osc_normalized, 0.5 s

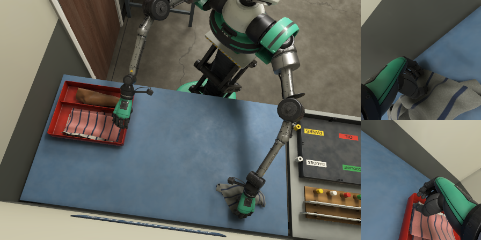R 698 -46 945, 26 15 -95, 80 52 30, 19, tips 15 30 124, 21 64 126, 4 64 125, -13 65 122, -28 66 109. L 558 606 836, 1 -1 -100, -80 -60 0, 34, tips 14 -22 124, 21 -71 125, 4 -72 125, -13 -71 122, -28 -73 109. Base. Camera 845 380 2083, -29 -22 -93, -72 69 7

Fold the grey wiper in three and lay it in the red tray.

[0.000, 0.000, 0.000, 0.000, 0.000, 0.000, 0.61, 0.000, 0.000, 0.000, 0.000, 0.000, 0.000, 0.000, 0.000, 0.000, 0.000, 0.000, 0.000, 0.000, 0.000, 0.000, -0.001, 0.004, -0.010, 0.000, 0.000, 0.000, 0.96, 0.010, -0.116, -0.032, -0.001, 0.080, -0.018, 0.002, 0.043, -0.011, 0.000, 0.025, 0.000, -0.001, 0.023, 0.000, 0.000, 0.000, 0.000]
